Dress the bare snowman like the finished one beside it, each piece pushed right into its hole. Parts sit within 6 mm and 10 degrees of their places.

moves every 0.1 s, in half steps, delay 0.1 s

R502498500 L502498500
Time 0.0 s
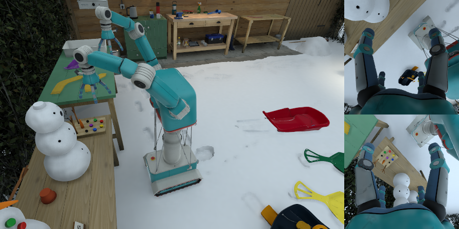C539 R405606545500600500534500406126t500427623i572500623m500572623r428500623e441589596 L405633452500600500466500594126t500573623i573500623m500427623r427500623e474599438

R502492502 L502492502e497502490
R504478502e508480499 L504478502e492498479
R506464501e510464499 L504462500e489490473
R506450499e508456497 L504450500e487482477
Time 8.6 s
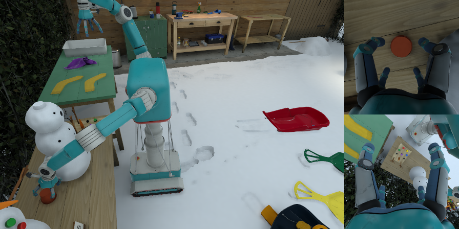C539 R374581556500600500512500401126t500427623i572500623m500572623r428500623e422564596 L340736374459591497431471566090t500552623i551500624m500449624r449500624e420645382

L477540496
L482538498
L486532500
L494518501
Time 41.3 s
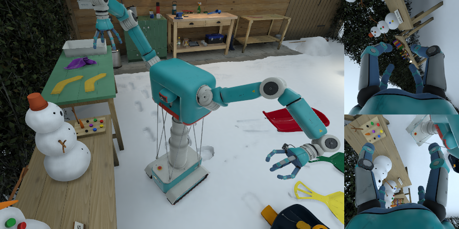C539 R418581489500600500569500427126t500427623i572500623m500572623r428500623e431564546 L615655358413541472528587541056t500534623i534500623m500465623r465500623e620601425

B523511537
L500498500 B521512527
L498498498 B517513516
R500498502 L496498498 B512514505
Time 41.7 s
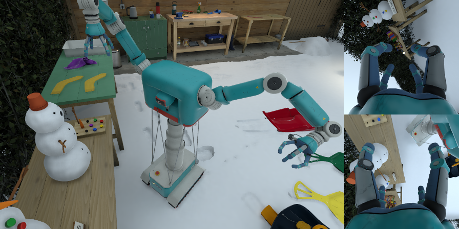C539 R416581467500600500579500439126t500427623i572500623m500572623r428500623e421564528 L631655369419541458521587545056t500534623i534500623m500465623r465500623e625601434

L498498500500502500500 B508514496
R503494508
L502498502
hold
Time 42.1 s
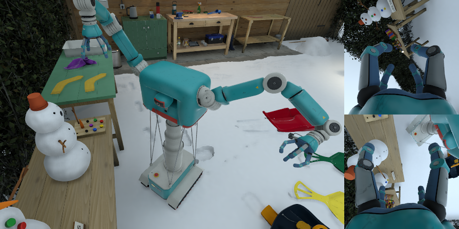C539 R415581465501600500579500439126t500427623i572500623m500572623r428500623e420564527 L630655367419541459521587545056t500534623i534500623m500465623r465500623e624601432

hold
hold
hold
hold
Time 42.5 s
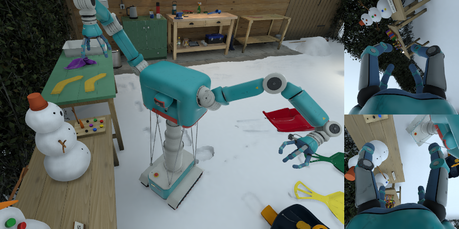C539 R415581466500600500579500439126t500427623i572500623m500572623r428500623e420564528 L629655367419541459521587545056t500534623i534500623m500465623r465500623e624601432

hold
hold
R500500502t500501500i499500500m500499500r501500500 B500500500
R493518509498506500500t500509500i491500500m500491500r509500500
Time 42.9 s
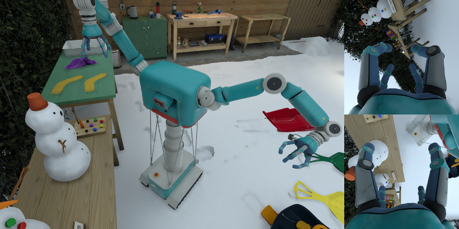C539 R415581466500600500579500439126t500427623i572500623m500572623r428500623e420564527 L629655367419541459521587545056t500534623i534500623m500465623r465500623e624601432

R486538520496510500500t500512500i488500500m500488500r512500500e460516537
R475562529496510500500t500511500i489500500m500489500r511500500e431532552
R466582534496506500500t500508499i490500499m500490499r510500499e420546559
R462590538494504501500t500506500i489500500m500489500r511500500
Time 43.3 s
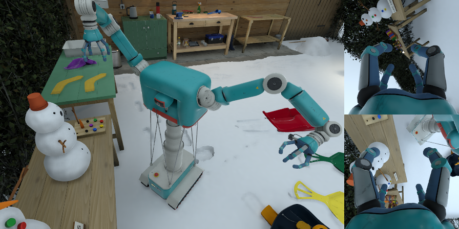C539 R411592470500600498575499434106t500440623i560500624m500560624r440500624e407570538 L629655367419541459521587545056t500534623i534500623m500465623r465500623e624601432

R464592540492502501500t500505500i489500500m500489500r511500500
R464592542494500501500t500505500i488500500m500488500r512500500e443558563
R462594542496500500500t500507500i489500500m500489500r511500500
R460594541496502500500t500508500i489500500m500489500r511500500
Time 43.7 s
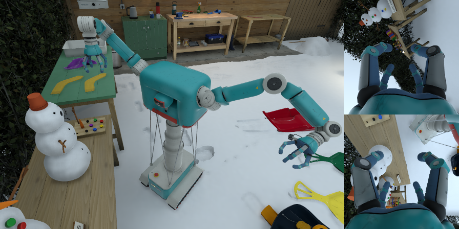C539 R403612478499600493574496433086t500447623i546500623m500546623r454500623e395582552 L629655367419541459521587545056t500534623i534500623m500465623r465500623e624601432

R464592540494502501500t500509500i488500500m500488500r512500500
R464592542t500508500i488500500m500488500r512500500
R462592542496500500500t500509500i494500500m500494500r506500500
R460592541496500500500t500512500i495500500m500495500r505500500
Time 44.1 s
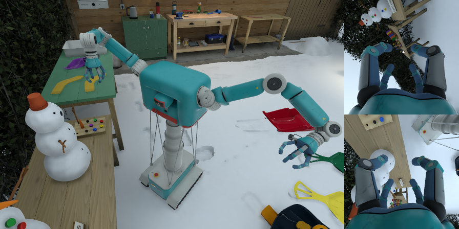C539 R395631486499599490574494433065t500456623i535500624m500535624r465500624e390592561 L629655367419541459521587545056t500534623i534500623m500465623r465500623e624601432

R460592541496500500500t500509500i499500500m500499500r501500500
R460590543496500502500t500508498i485500496m500485496r515500496
R460590543496500502500t500503500i498500500m500498500r502500500
R460590543496500500500t500509497i488500496m500488496r512500496
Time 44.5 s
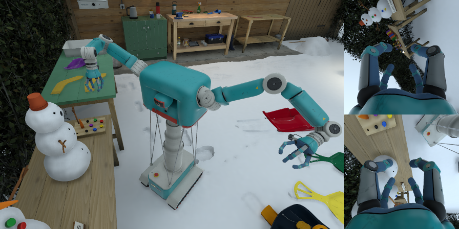C539 R387651494498599487574492433047t500468623i529500623m500529623r471500623e387606573 L629655366419541459521587545056t500534623i534500623m500465623r465500623e624601432

R460592543t500501501i505500501m500505501r495500501
R460590543498500500500
R460590543
R459590545498500500500
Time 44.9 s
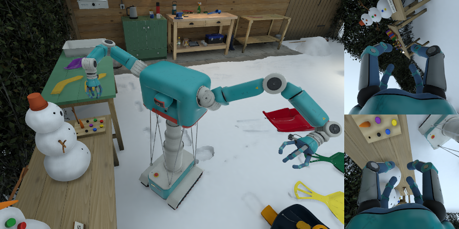C539 R377674505499599485574491433043t500471623i527500622m500527622r473500622e390618585 L629655367419541459521587545056t500534623i534500623m500465623r465500623e624601432

R459590545
R459590545
R457588545
R457588545e497492494
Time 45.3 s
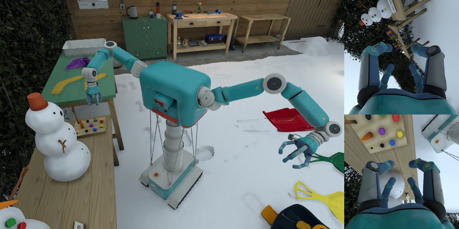C539 R368694514499599484574490433045t500470623i529500623m500529623r471500623e392621588 L629655367419541459521587545056t500534623i534500623m500465623r465500623e624601432

R457586547e488490483
R457586547502500500500
R455586547504500500500
R455586551508500499500
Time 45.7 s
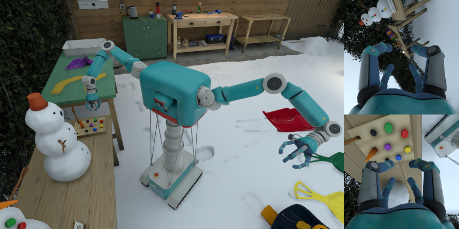C539 R360711523499599484574490433045t500470623i529500623m500529623r471500623e390619585 L629655367419541459521587545056t500534623i534500623m500465623r465500623e624601432

R455582551512500501500e465520458
R461578545516500500500e465532458
R470574538518500498500
R482562520514500498500
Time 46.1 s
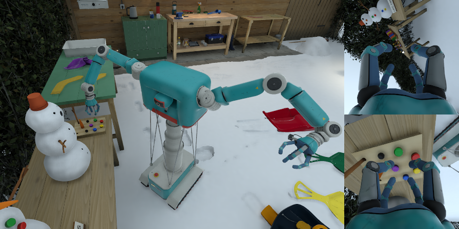C539 R350729534499600493574496433045t500470623i529500623m500529623r471500623e382623575 L629655367419541459521587545056t500534623i534500623m500465623r465500623e624601432

R495548509508500499500
R500526502
hold
hold
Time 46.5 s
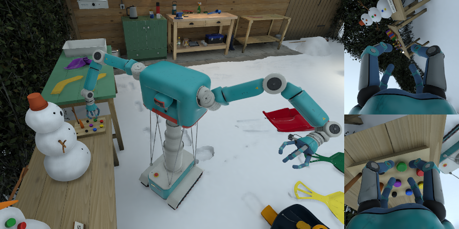C539 R348740537500600500574500433045t500470623i529500623m500529623r471500623e378629568 L629655366419541459521587545056t500534623i534500623m500465623r465500623e624601432

hold
hold
hold
R500496500
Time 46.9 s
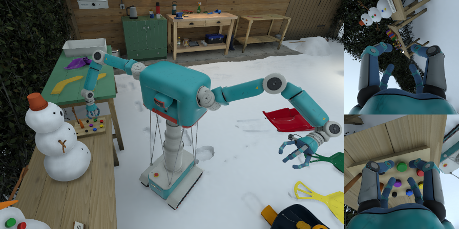C539 R348740537500600500574500433045t500470623i529500623m500529623r471500623e378629568 L629655367419541459521587545056t500534623i534500623m500465623r465500623e624601432

hold
R500496500
hold
hold
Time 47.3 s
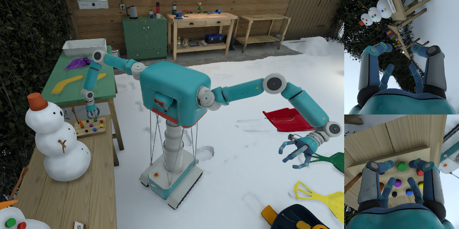C539 R348740537500600500574500433045t500470623i529500623m500529623r471500623e378629568 L629655367419541459521587545056t500534623i534500623m500465623r465500623e624601432

R502516496
R501532492
R501538494
R502534496
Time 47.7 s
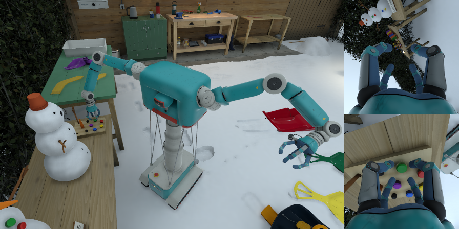C539 R348744536500600500574500433045t500470623i529500623m500529623r471500623e376632565 L629655367419541459521587545056t500534623i534500623m500465623r465500623e624601432

R502520500
hold
hold
hold
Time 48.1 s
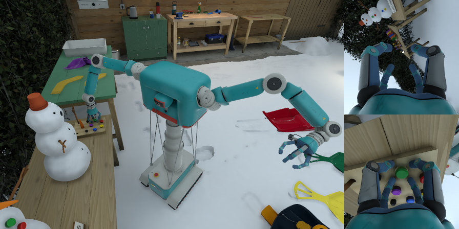C539 R348748535500600500574500433045t500470623i529500623m500529623r471500623e375634564 L629655367419541459521587545056t500534623i534500623m500465623r465500623e624601432

R500498500t500509499i492500500m500492500r508500500
Rt500513499i489500500m500489500r511500500
Rt500512500i488500500m500488500r512500500
Rt500504500i495500500m500495500r505500500
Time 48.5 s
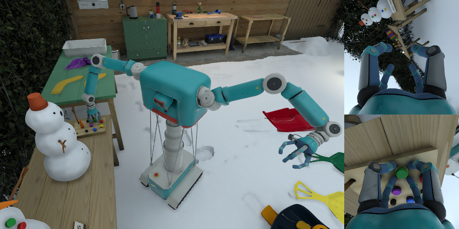C539 R348748535500600500574500433028t500480623i522500623m500522623r478500623e375634564 L629655367419541459521587545056t500534623i534500623m500465623r465500623e624601432

Rt500508496i486500494m500486494r514500494
Rt500520487i471500480m500471480r528500481
Rt500525482i464500472m500464472r534500473
Rt500520487i471500480m500471480r527500481
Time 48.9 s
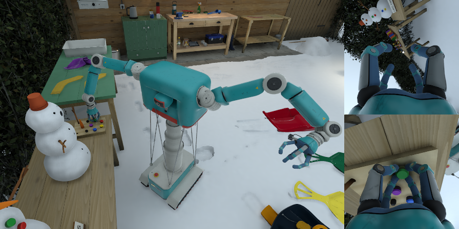C539 R348748535500600500574500433021t500483622i518500622m500518622r483500622e375634564 L629655367419541459521587545056t500534623i534500623m500465623r465500623e624601432

R500486500t500519488i472500481r527500482
R500466500
R500448498
R504438496500500502500
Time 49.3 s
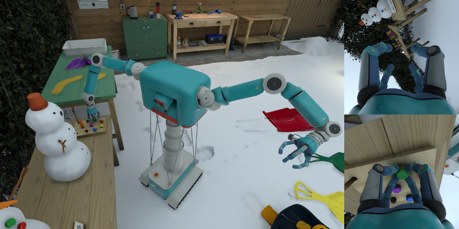C539 R348744535500600500574500433021t500484621i518500622m500518622r483500621e377630567 L629655367419541459521587545056t500534623i534500623m500465623r465500623e624601432

R508432481500500504500
R518426460499498506500
R526424441499498510500
R529426432497498512500
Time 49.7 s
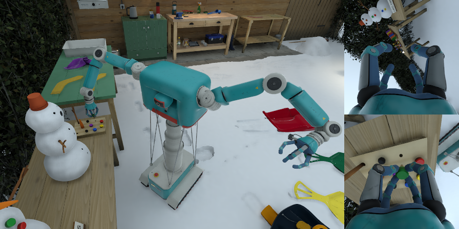C539 R350731531497600499574502433021t500484621i518500622m500518622r483500621e380625571 L629655367419541459521587545056t500534623i534500623m500465623r465500623e624601432

R530430426498496514500
R532432422498496516500e498480486
R531436420496496519500
R531436420496496521500
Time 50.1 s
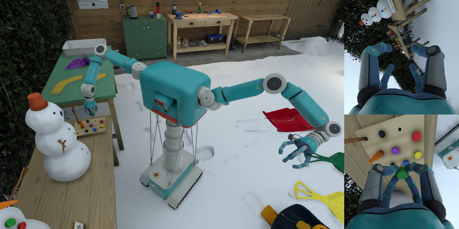C539 R356716515486599498575509435021t500484621i518500622m500518622r483500621e381621572 L629655367419541459521587545056t500534623i534500623m500465623r465500623e624601432

R534440422496494523500
R533440420497494525500
R533440418495494525500r526500483
R531440416495494525500
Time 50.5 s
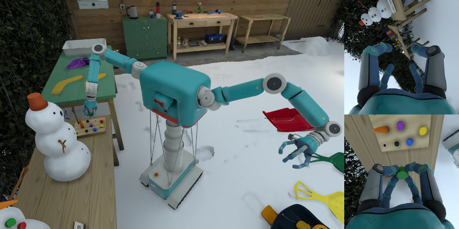C539 R362703498470595494575520437021t500484621i518500622m500518622r483500621e378618564 L629655367419541459521587545056t500534623i534500623m500465623r465500623e624601432

R531442416495494525500
R531444416497494527500e488480413
R531444416497492527500e496474408
R531444416495492527500
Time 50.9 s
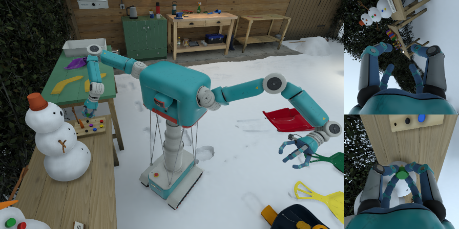C539 R369689477450586489573534441021t500484621i518500622m500518622r483500621e375613543 L629655367419541459521587545056t500534623i534500623m500465623r465500623e624601432

R531446416495494527500
R531448416495494527500
R529446414495492527500
R527448413495492527500
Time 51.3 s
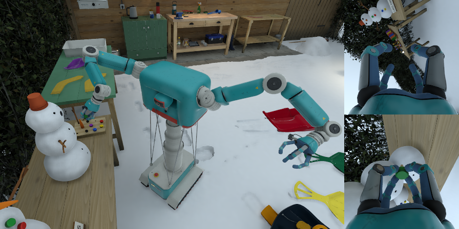C539 R375678458435574483568546443021t500484621i518500622m500518622r483500621e378609523 L629655367419541459521587545056t500534623i534500623m500465623r465500623e624601432

R525450415495494525500e534480412
R523454417497494525500
R516462428496494523500
R506476445496496517500
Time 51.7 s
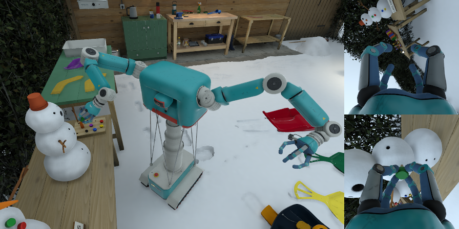C539 R380667439423560477561557444021t500484621i518500622m500518622r483500621e386606505 L629655367419541459521587545056t500534623i534500623m500465623r465500623e624601432

R498488468497498510500
hold
hold
R500498502500498500500
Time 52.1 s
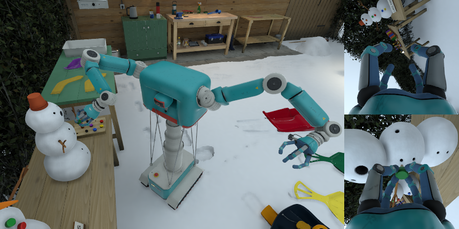C539 R380665433420554476557560444021t500484621i518500622m500518622r483500621e388606502 L629655367419541459521587545056t500534623i534500623m500465623r465500623e624601432

hold
hold
hold
hold
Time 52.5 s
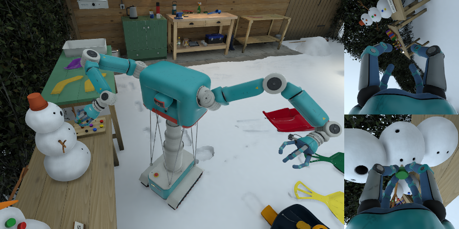C539 R380665433420554475558560445021t500484621i518500622m500518622r483500621e387606502 L629655367419541459521587545056t500534623i534500623m500465623r465500623e624601432

R502498504
hold
hold
hold
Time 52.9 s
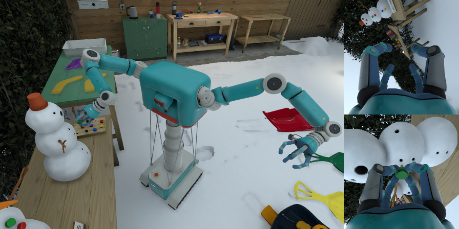C539 R380665434420554475558560445021t500484621i518500622m500518622r483500621e387606502 L629655367419541459521587545056t500534623i534500623m500465623r465500623e624601432

R489502495i471499481m501471481r526499484
R481508490
R475512491
R477512490
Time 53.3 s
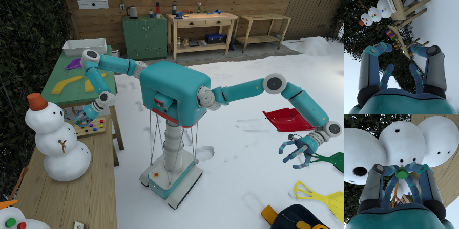C539 R378666433420554475558560445021t500484621i518500622m500518622r483500622e387607502 L629655367419541459521587545056t500534623i534500623m500465623r465500623e624601432

R479508492
R483508494
R485508496
R488506497
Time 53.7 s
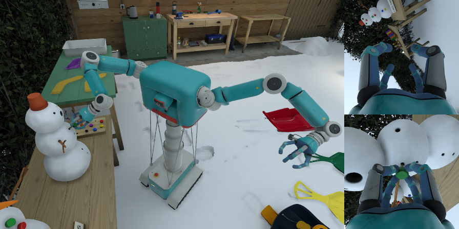C539 R373669431420554475558560445021t500484621i518500622m500518622r483500622e386610502 L629655367419541459521587545056t500534623i534500623m500465623r465500623e624601432

R492502499
Rt500522486i468499477m501468476r529499480
Rt500524483i465499472m501465472r532499476
Rt500527480i462499468m501462468r535499472
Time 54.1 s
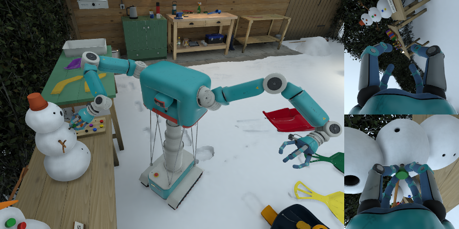C539 R373670431420554475558560445021t500484621i518500622m500518622r483500622e386610502 L629655367419541459521587545056t500534623i534500623m500465623r465500623e624601432

R494500497i463499469r535499472
R483508494t500526481i463499469m501462468r535499472
R471516491i463499469m501462468r535499472
R465520490
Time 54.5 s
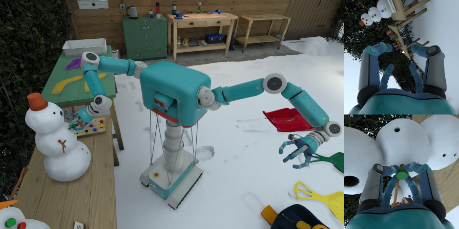C539 R371671430420554475558560445020t500484621i518500621m500518622r484500621e385611502 L629655367419541459521587545056t500534623i534500623m500465623r465500623e624601432

R465520490
R475514493
Rm500463469r536500470
hold
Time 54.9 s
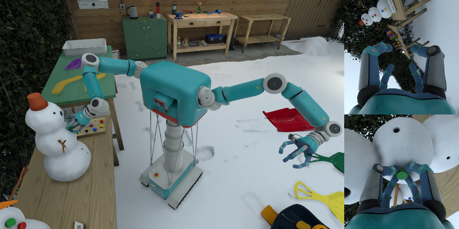C539 R368673429420554475558560445020t500484621i517500621m500518621r484500621e384613502 L630655367419541459521587545056t500534623i534500623m500465623r465500623e624601432

hold
R492502499t500514492i478500488m500478488r521500488
R498498500t500500501i499500500m500499500r501500500
R500496500t500499500i501500500m500501500r499500500
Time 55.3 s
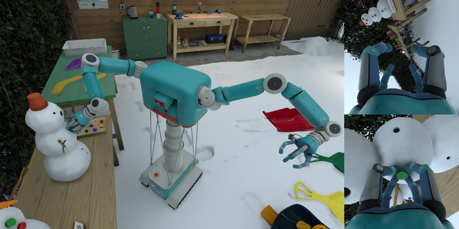C539 R368673429420554475558560445021t500483621i518500621m500518622r483500621e385613502 L629655367419541459521587545056t500534623i534500623m500465623r465500623e624601432

Rt500498500i502500500m500502500r498500500
R498498500t500497499i502500499m500503499r497500499
R502496502t500492500i507500500m500507500r491500500
R517486508t500489501i509500501m500509501r491500501
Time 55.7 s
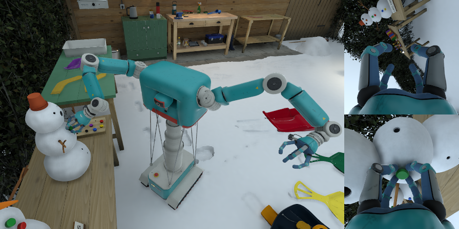C539 R368673429420554475558560445028t500480621i521500621m500522622r480500621e384613502 L629655367419541459521587545056t500534623i534500623m500465623r465500623e624601432

R536476516502500498500t500492501m500507501r492500501e508476503
R544478535503502494500t500496501e505472511
R542492556507504487500t500499501i502500501r497500501
R527514578512506481500
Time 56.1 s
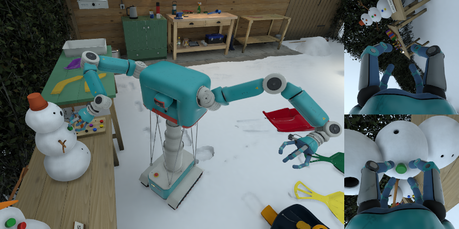C539 R374670433421556476559559445044t500471622i529500622m500529623r472500622e385609503 L629655367419541459521587545056t500534623i534500623m500465623r465500623e624601432

R512534591513506474500
R501546597513506472500
R494550595513506470500
R490554594513504470500
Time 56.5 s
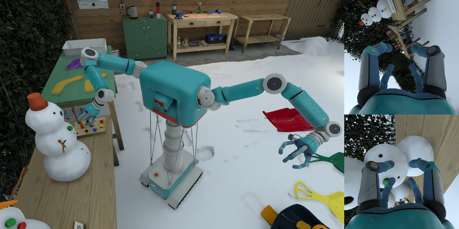C539 R378678454433573486568552448045t500471623i530500623m500529623r470500623e378610520 L629655367419541459521587545056t500534623i534500623m500465623r465500623e624601432

R486556592511504471500
R484558590511504471500e485518586
R482560589509504471500e491518585
R482560589507504473500
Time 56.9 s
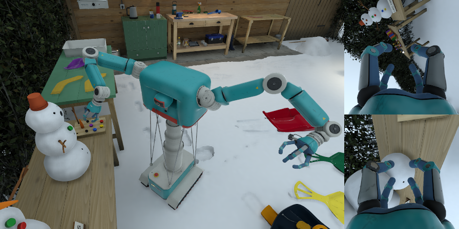C539 R375691474451587494577540450045t500471623i530500623m500529623r470500623e375614539 L629655367419541459521587545056t500534623i534500623m500465623r465500623e624601432

R482560589507502473500
R479562587507502475500
R479562585505502475500
R479562587504500477500
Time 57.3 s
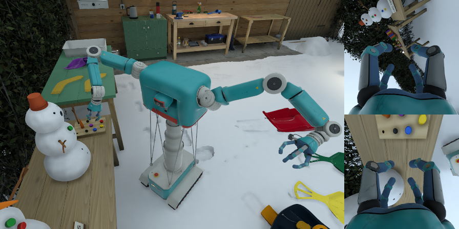C539 R371705493468595499582527450045t500471623i530500623m500529623r470500623e376619556 L629655367419541459521587545056t500534623i534500623m500465623r465500623e624601432

R477562587502500480500
R477564585502500480500
R479566583502500480500
R479568583500498482500
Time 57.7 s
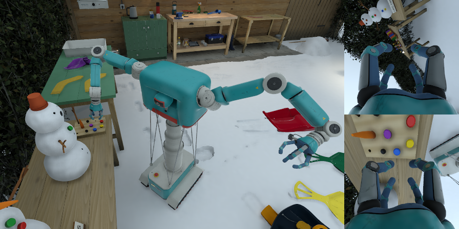C539 R367718509482598501585516450045t500471623i530500623m500529623r470500623e378621566 L629655367419541459521587545056t500534623i534500623m500465623r465500623e624601432

R479570581498496484500
R480568575498496486500
R483566562499498488500
R490560539499498490500
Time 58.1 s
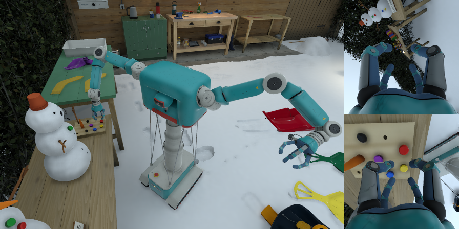C539 R363733526495600500587505452045t500471623i530500623m500529623r470500623e380625571 L629655367419541459521587545056t500534623i534500623m500465623r465500623e624601432

R496552519499498494500
R501544506
R502536502
R500520500
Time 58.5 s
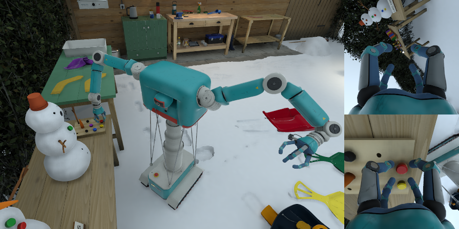C539 R362745532500600499588500453045t500471623i530500623m500529623r470500623e377630567 L629655367419541459521587545056t500534623i534500623m500465623r465500623e624601432

R500506500
hold
hold
Rt500504500i496500500m500497500r504500500
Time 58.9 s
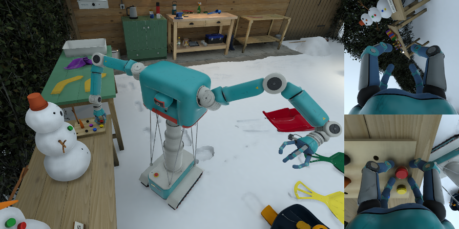C539 R362748532500600500588500453045t500471623i530500623m500529623r470500623e376632566 L629655367419541459521587545056t500534623i534500623m500465623r465500623e624601432

Rt500512500i488500500m500489500r512500500
Rt500512500i488500500r512500500
Rt500511500i488500500m500489500r512500500
Rt500505500i494500500m500495500r506500500
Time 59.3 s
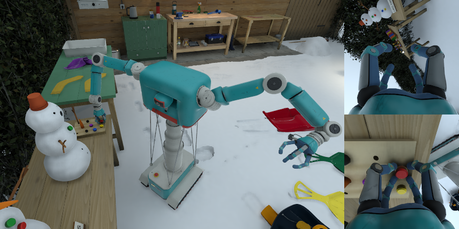C539 R362748532500600500588500453026t500481623i520500624m500521623r480500624e376632566 L629655367419541459521587545056t500534623i534500623m500465623r465500623e624601432

Rt500501499i498500499m500499499r502500499
Rt500513492i481500489m500482490r519500489
Rt500523484i467500476m500468478r532500476
R500494500t500529478i461500466m500461468r539500466
